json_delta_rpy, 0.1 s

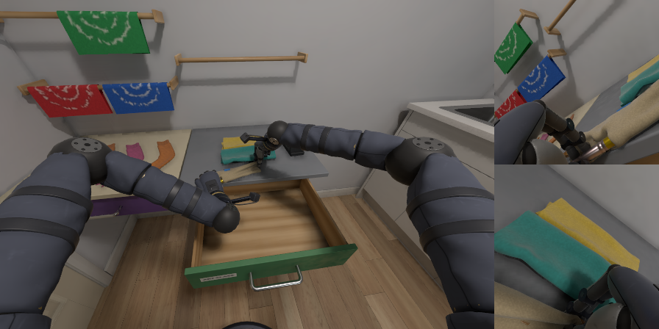R 685 -48 821, -2 8 -100, 98 19 0, 0, tips 15 37 125, 24 50 126, 7 49 126, -10 42 61, -22 40 55. L 567 133 815, 60 30 -74, -67 -33 -67, 5, tips 15 -36 125, 24 -56 126, 6 -56 126, -10 -43 56, -22 -42 51. Base. Head 0 39. Camera 136 0 1257, 78 0 -63, 0 -100 0

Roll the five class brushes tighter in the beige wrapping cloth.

{"left": {"grip": 0.00}}
